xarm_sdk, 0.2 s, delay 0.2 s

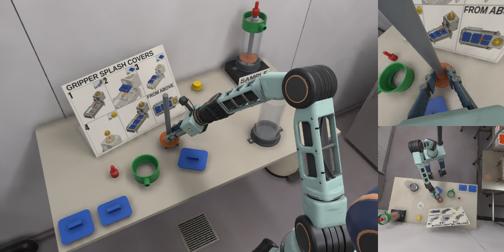R 647 -72 59, 60 26 -76, 40 -92 0, 31. Camera 55 435 999, 46 -47 -76, -73 -68 -1
arm.set_servo_cartesian([646.5, -72.1, 58.9, -179.7, -40.7, 23.4])
arm.set_gripper_position(189)

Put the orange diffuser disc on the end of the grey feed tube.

arm.set_servo_cartesian([646.2, -72.1, 58.1, -179.8, -40.7, 23.4])
arm.set_gripper_position(332)
